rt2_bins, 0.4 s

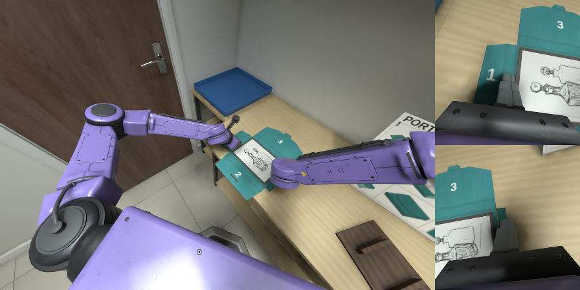R 458 -164 46, 51 -33 -80, -54 -84 0, 0. L 564 77 20, 55 -34 -76, -54 -84 -1, 0. Base. Camera 118 25 586, 56 20 -80, 34 -94 0

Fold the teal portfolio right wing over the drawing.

0 134 139 115 128 128 128 255 128 128 128 128 128 128 254 128 128 128
